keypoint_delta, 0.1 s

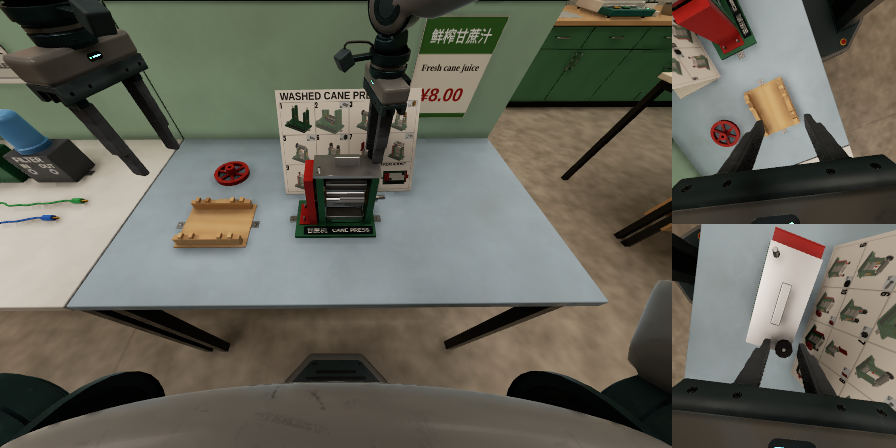R 92 323 468, 0 100 1, -18 -1 98, 47. L -331 249 349, 0 100 0, -26 0 -97, 69. Base. Head 0 52. Camera 1379, 0 80 61, 100 0 0

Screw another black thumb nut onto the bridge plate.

R500486499 L500500500 B500500500
